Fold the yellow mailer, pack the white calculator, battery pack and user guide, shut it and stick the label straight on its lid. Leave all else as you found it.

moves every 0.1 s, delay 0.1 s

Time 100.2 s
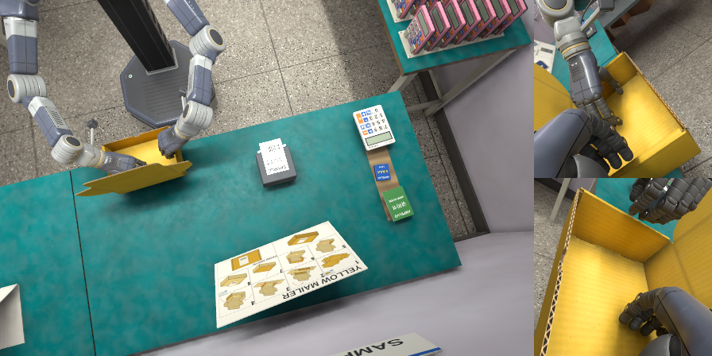C579 R378786317500600499599500484070t515504624i521588625m505588625r487590622l472591608e301749374 L422766332499600500596501528026t515474624i521433625m504433625r488433621l473431609e450740407

L500509499
L499509499
L500511500i499499500
L501514500
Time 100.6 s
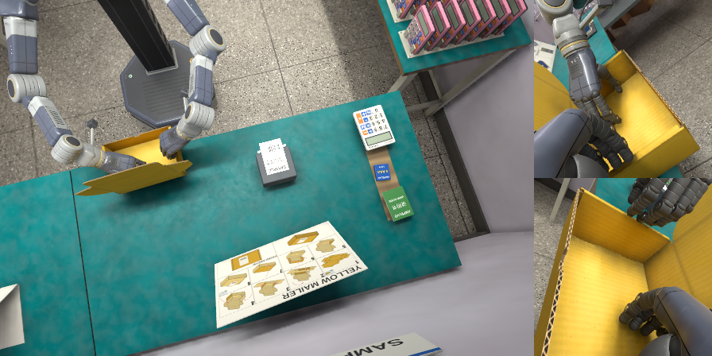C579 R378786317500600499599500483070t515504624i521589625m504589625r487590622l472591608e302749374 L422768332499600499596501528025t515474624i521435625m504433625r487432621l473430609e450741407

L502514500i499496501
hold
Li500495502m500498501
L502513499
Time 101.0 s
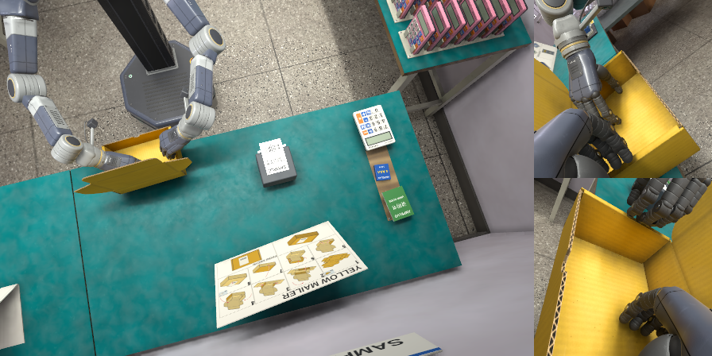C579 R378786317500600499599500483070t515504624i521589625m504589625r487590622l472591608e302749374 L422768332498600499596502528025t515474624i521435624m504434624r487432621l473430609e450742408

Li500494502m500498501
Lm500498502
L503511500501498498500t500505500i500488502m500492502r500495500l500495500
L507502502501494499500t500513500i499477501m500485501r500488500l500488500
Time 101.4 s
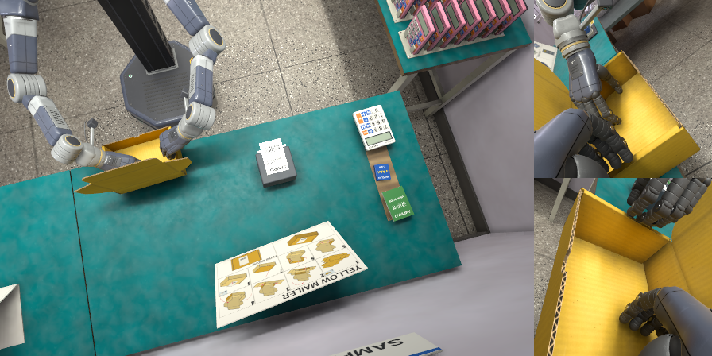C579 R378786317500600499599500483070t515504624i521589625m504589625r487590622l472591608e302749374 L422768332498600499596503529027t515475624i521434625m504432625r487431621l473429609e450742408

L511491503501491500500t500521500i499467500m500476501r501484501l500482500
L512480503500489501500i500479499m500477500r501485501l500486499
L511475505499488501500i501495499m500488499r500489500
L510482505498486502500i501505500m500499499l500497499
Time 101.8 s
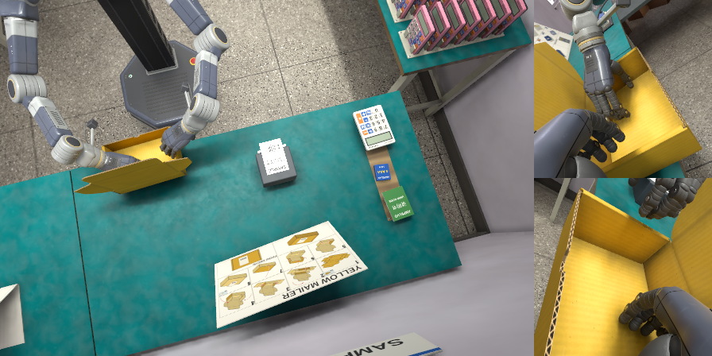C579 R378786317500600499599500484070t515504624i521588625m505588625r487590622l472591608e302749374 L426763333497600499591503541073t515494624i521404625m504408626r488414622l473412610e453743410

L509491505497483502500m500503500e511512517
L508495504496482502500i500503500m500503500e510515519
L507495504496482502500
L507495504496482502500
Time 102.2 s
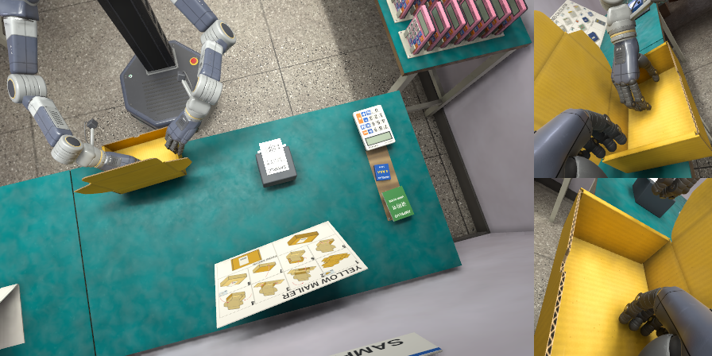C579 R378786317500600499599500484070t515504624i521588625m504588625r487590622l472591608e301749374 L430758335495600492578509562071t515496624i521410625m504410625r487410622l473409609e458747417

L507495504496482502500
L507495503496482502500
L507495503496482502500
L507495503496482502500
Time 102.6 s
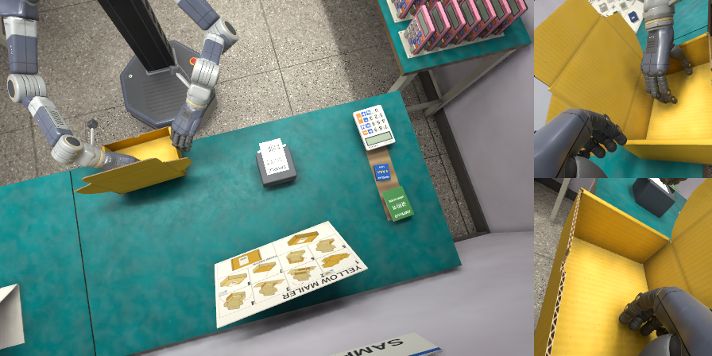C579 R378786317500600499599500484070t515504624i521588625m504588625r487590622l472591608e302749374 L433755337495599485557516581071t515496624i521411625m504410625r487410622l473409609e459754424

L507495504496482502500
L507495503496482502500
L507496503496483502500l500499500
L506495503496483501500
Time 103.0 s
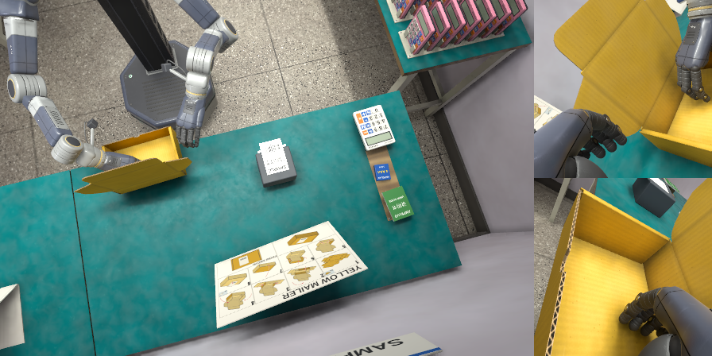C579 R378786317500600499599500484070t515504624i521588625m504588625r487590622l472591608e302749374 L437753338497597477532523592071t515496624i521411625m504410625r487410622l473409609e458759429

L506495503496482501500e499507507
L506495503496482502500
L506495502496482502500
L505495502496482502500
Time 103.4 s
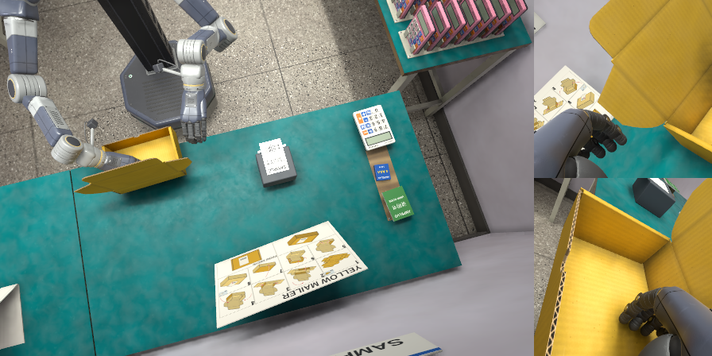C579 R378786317500600499599500484070t515504624i521588625m504588625r487590622l472591608e302749374 L440750339501595470506530595071t515496624i521411625m504410625r487410622l473408608e457763432

L505496500496483502500
L507497487497487501500
L509498473499492501500
L507499460500496500500
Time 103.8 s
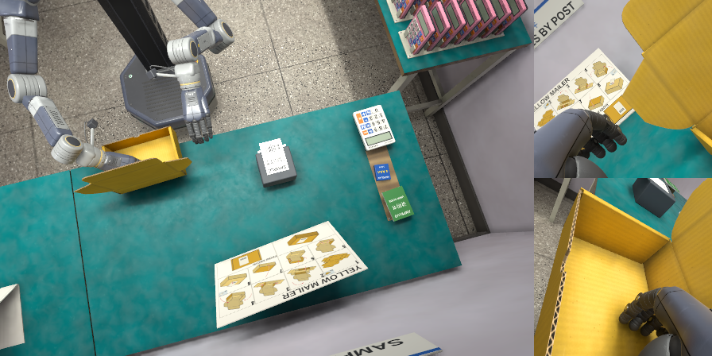C579 R378786317500600499599500484070t515504624i521588625m504588625r487590622l472591608e302749374 L443748336506594466484534592071t515496624i521411625m504410625r487410622l473408608e455765431

L502500455
L486500468
L472500488499500500500e492495488
L473500509e496504500
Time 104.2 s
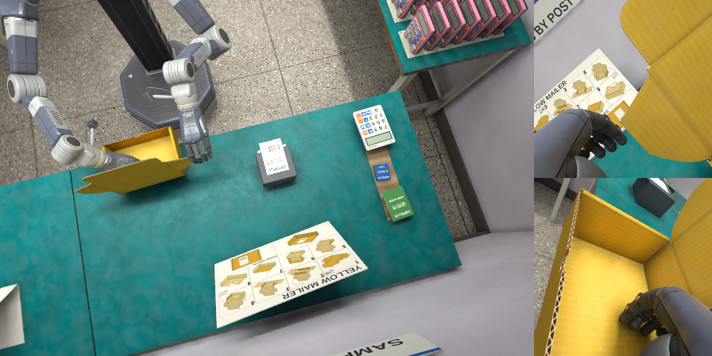C579 R378786317500600499599500484070t515504624i521588625m505588625r487590622l472591608e302749374 L440748321507594467482534592070t515496624i521411625m504410625r487410622l473408608e452758421

L481501525
L482501529
L477501524
L471501515i500501501
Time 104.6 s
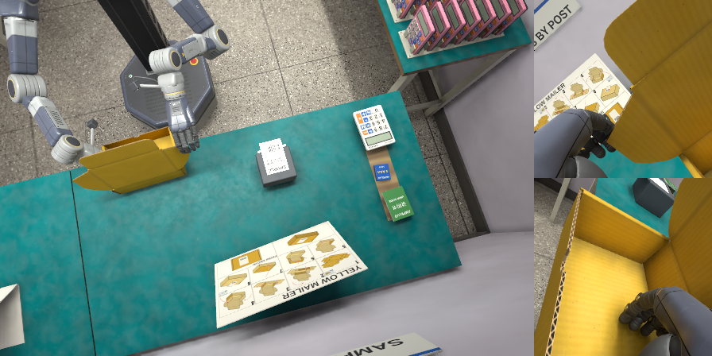C579 R378786317500600499599500484070t515504624i521588625m504588625r487590622l472591608e301749374 L430748332507594466481535592071t515496624i521409625m504410625r487410622l473408608e450763423

L467501506
L465501496i501504501
L466501488i501506501
L471501479e489487480
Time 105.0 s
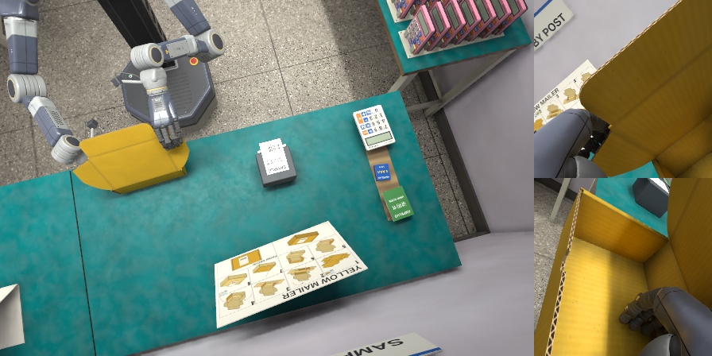C579 R378786317500600499599500484070t515504624i521588625m504588624r487590622l472591608e302749374 L418748333507594465480535592072t515496624i521408625m504410625r487410622l473408608e446763420

L470503472i501506500
L473506466m500502500
Ri501506501m499502501 L477508464i502504500m500501500
Ri502508501 L479512473
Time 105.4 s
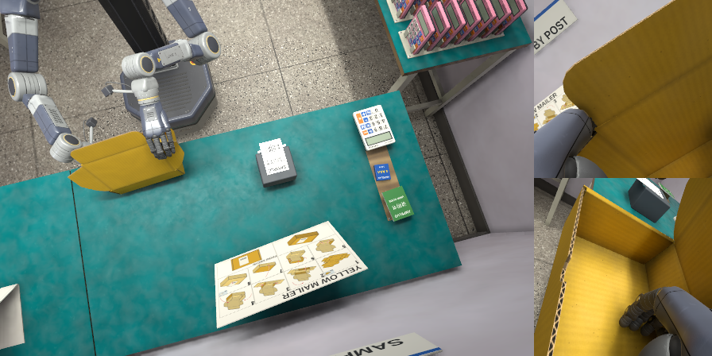C579 R379784317503600498599496483067t515505625i519584624m504588625r487590622l472591608e301750375 L414745322503593462477537590070t515496624i520412625m504411625r487410622l473408608e443758414

Ri503508501 Li502501500
Ri503509501
Ri503509501
Ri504510501 L482513497506504492500i501500500l500501500
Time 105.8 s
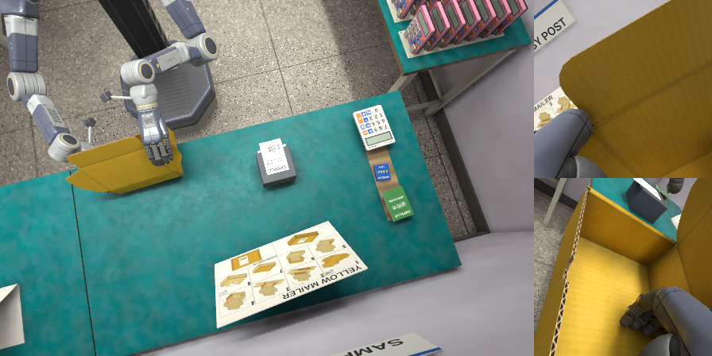C579 R379784317505600497598495483068t515505625i519586625m504590625r487590622l472591608e300750375 L413745319501592462477538590069t515496624i521413625m504411625r487410622l473408608e441756411

Ri504510501 L479514515509508493500i501499501
Ri505511501 L475514533511513493500l500502501
Ri505511501 L476513534512517492500e507501505
R498523503i505511500 L479510526512519492500
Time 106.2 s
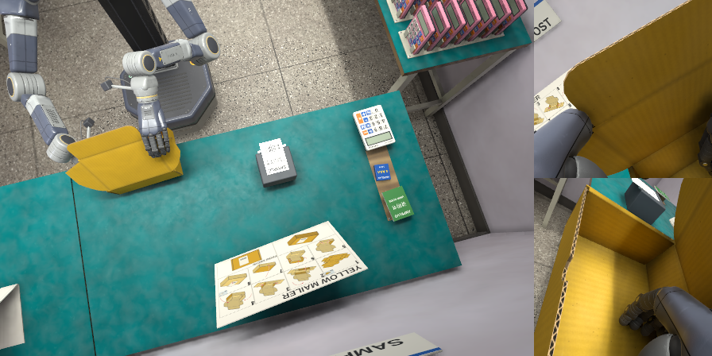C579 R378784317505600498598494483069t515505625i521586626m504590626r487590622l472591608e300750375 L409747329497595468486532594073t515496624i522407626m504408625r487410622l472409609e442759414

R497503502i503512499m500499500 L483508515511520492500l500499500
R496480500502501508500i502513499 L485508506511521493500i501510501m501505500
R495458499i500509499 L490511500510520493500i502512501
R490446502501502503500i497495500 L499508500507518495500i500502499m500501500
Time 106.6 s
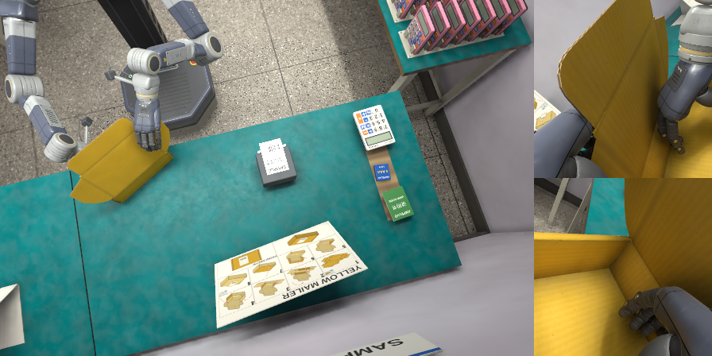C579 R376779317500600500598500482074t515505625i525598625m504590626r487590622l473591608e300749374 L404751334496598482515518597070t515496624i522412626m504411625r487410622l473410609e445759415

R482448505500505501500i497492500e486477493 L501509501506517497500i499499499
R474456504499509499500t500499500 L501512500506517497500i499498500m500499500
R466468501499512496500i499497500 L499516497506518497500
R461478499499515494500 L499519496506518498500
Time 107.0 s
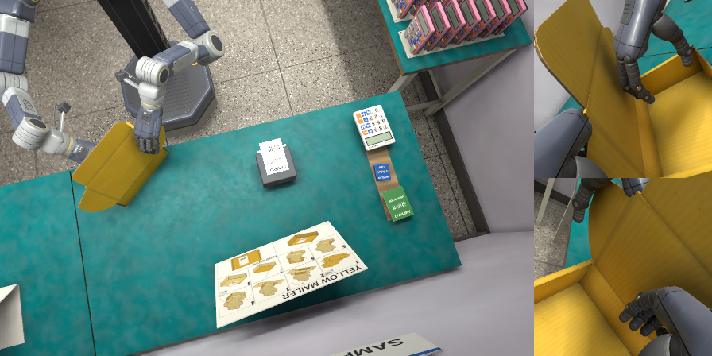C579 R368758318501600499596499473071t515504625i521590625m504590626r487590622l472591608e294740371 L405755334498600491540509591071t515496624i519409625m504411625r487410622l473410609e447755414

R461485499498516493500 L498524496506518498500
R465489499497517494500 L497530495506519498500i503503500
R471492497497517495500 L495541490506518498500
R476495494497517495500 L495556483505517498500i504503501
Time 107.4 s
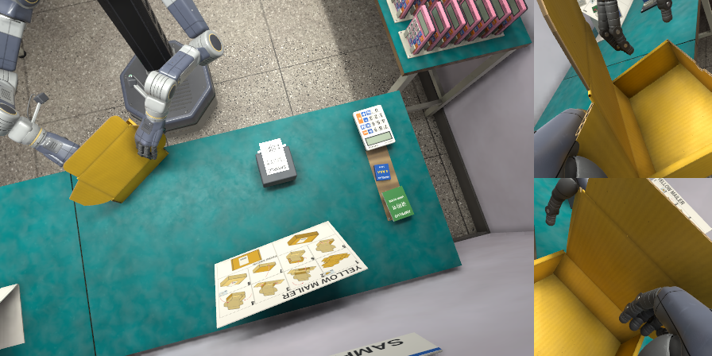C579 R352751318510599494586488450071t515504625i521589625m504589626r487590622l472591608e281745378 L405760332499600496562504579070t515496624i517411625m504411625r487410622l473410609e447753412

R481499491497516495500e485510513 L496573481506513498500t499499501i504499501
R510507495502494502500e505496495 L501505494500499501500t499497501i505498501m500502501r500501500l499500500
Li505498500m500502500l499500500
R509502499 L501506496500501501500i506498500r500501500l500499500
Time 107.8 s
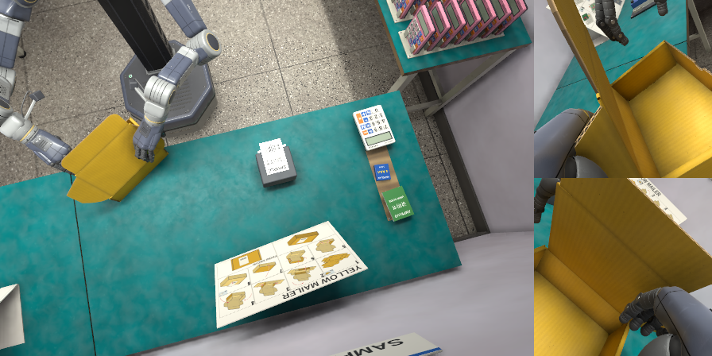C579 R350751317512599492583486446071t515504625i521589625m504589626r487590622l472591608e278748381 L404759329500600495566504575068t515496625i521413626m504411625r487411622l472411609e445750410

Lt500498500i502499500
Li499499500
L499506502i498503500m500501500r500506500l500505500
Lt500493500i498506500m500503500r500507500l500506500
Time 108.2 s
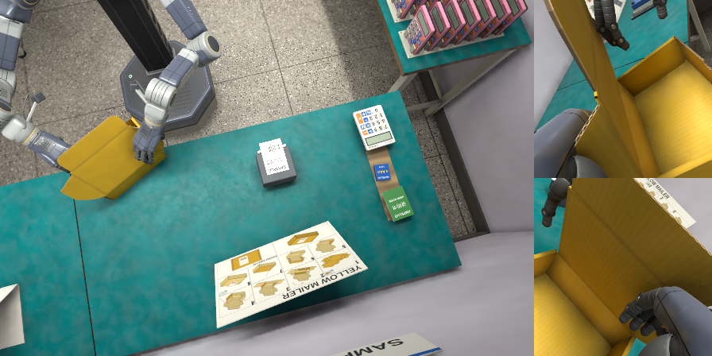C579 R350751317511599492583486446071t515504625i521589625m504589626r487590622l472591608e279747380 L404759328500600495567504575067t515494625i522412626m504413625r487411622l473410609e445750409

Lt500490500i499508500m500504500l500505500
R501507505500499500500 Lt500493500i500505500m500502500
R501518512500497501500 Lt500499500i500501500
R503522511501492502500 Lt500504500i500498500m500498500
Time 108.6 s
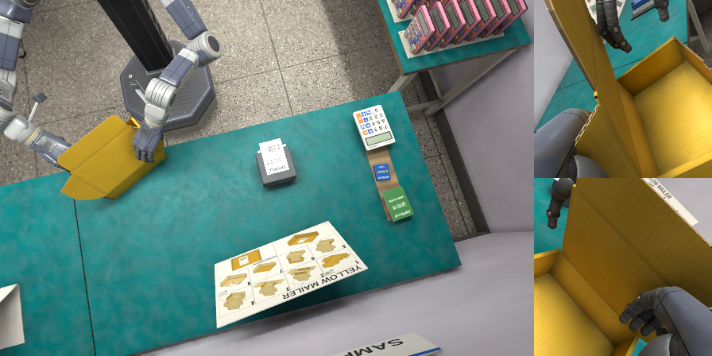C579 R350753318511599493584487447071t515504625i521589625m504589626r487590622l472591608e279747380 L404759328500600495567504574055t516486625i521418626m504416625r487418622l473416609e445750410

R506518504502486503500 Lt499506500i500497500
R508515499502482503500 Lt499505500
R508513497501482504500 Lt499504500i500497500m500499500
R508515498501482504500 Lt500503500
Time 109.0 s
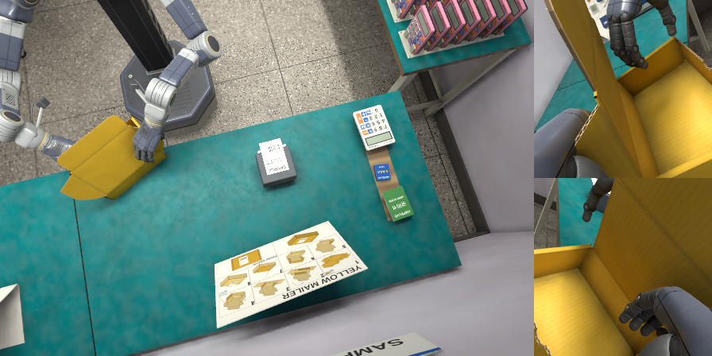C579 R353761319508600497594492466071t515504625i521589625m504589626r487590622l472591608e281749380 L404759328500600495567504574063t515493625i521416626m504414625r487418622l473416609e445750410

R510519499501482504500 Lm500499500
R513524498501482505500
R515529498501482505500 Lt500498500i500501500
R513535497500485504500 Lt500493500i500503500m500501500
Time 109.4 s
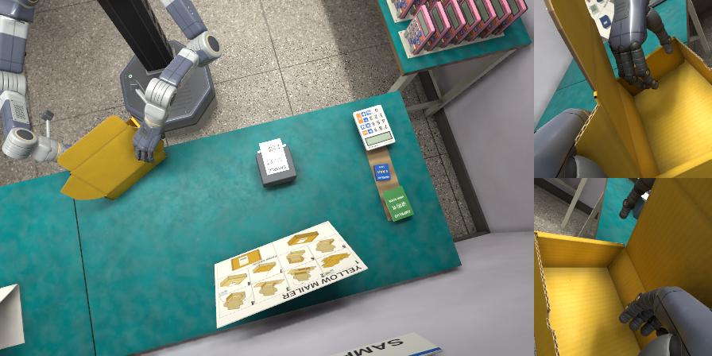C579 R357771318501600500600499493071t515504625i521589625m504589626r487590622l472591608e288746376 L404759328500600495567504574067t516496625i521414626m504413625r487418622l473416609e445750410

R509540497499490502500e514504499 Lt500492500m500502500
R505534498e508506501 Lt499495500
R502519499500499500500 Lt499500500i501500500m500501500
R500509500 Lt499503500i500498500m500499500
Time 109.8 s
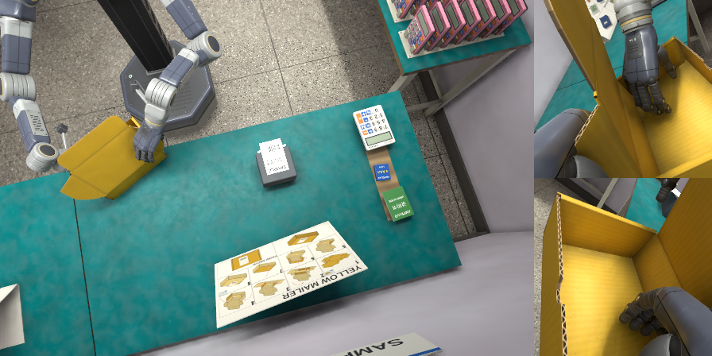C579 R361785317498600500600502506071t515504625i521589625m504589626r487590622l472591608e294747375 L404759328500600495567504574059t516489625i520417626m504415625r487418622l473416609e445750410

R499506501 Lt499504500
R499508501m500501500 Lt499504500i500498500
R499511501500500501500 Lm500499500
R499512501 Lt500502500
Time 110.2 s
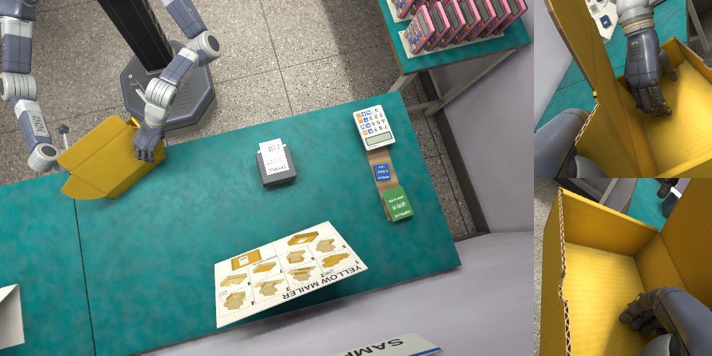C579 R361786317500600499600500506070t515504625i521589625m504588625r487590622l472591608e295748375 L404759329500600495567504574065t515494625i520415626m504414625r487418622l473416609e445750410

Li501498500
Rt500501500m501502501
Lt500497500i501500500
L500501499t500494500i500502500m500501500
Rm500503501
